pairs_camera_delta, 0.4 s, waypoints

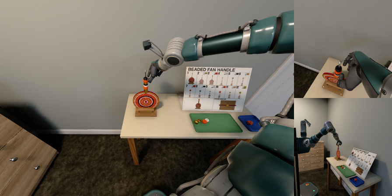R 7 -103 542, -43 67 61, 3 -66 75, 16, tips 17 25 107, 18 67 109, 6 44 68, -10 42 60, -22 41 55. Base. Head -25 42. Camera 555, 0 -74 -67

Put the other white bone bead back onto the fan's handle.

position x=+144 y=+68 z=+24 rotation rx=+0.2 ry=-4.7 rz=-4.6 grip=+6 thumb thumb_x=+0 thumb_y=-4 thumb_z=+0 index index_x=-1 index_y=+7 index_z=-1 middle middle_x=+0 middle_y=-1 middle_z=+6 ring ring_x=+0 ring_y=-2 ring_z=+6 little little_x=+1 little_y=+0 little_z=+4 | base forward=+0 left=+0 turn_left=+0.0 | head pan=+0.1 tilt=+0.0
